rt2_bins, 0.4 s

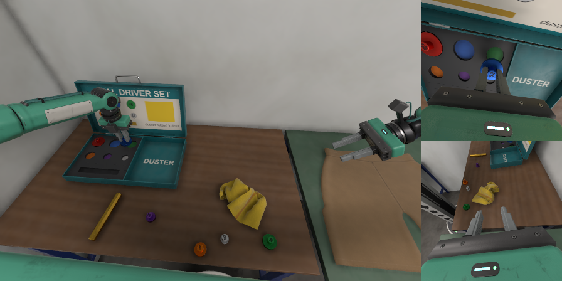R 516 -352 260, -8 82 -57, 100 9 0, 40. L 657 444 91, -1 -1 -100, 1 -100 1, 18. Base. Head 5 47. Camera 135 7 683, 68 6 -73, 9 -100 0

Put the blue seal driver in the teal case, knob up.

0 128 128 128 128 128 128 161 142 181 120 128 128 128 255 128 128 128 128 128
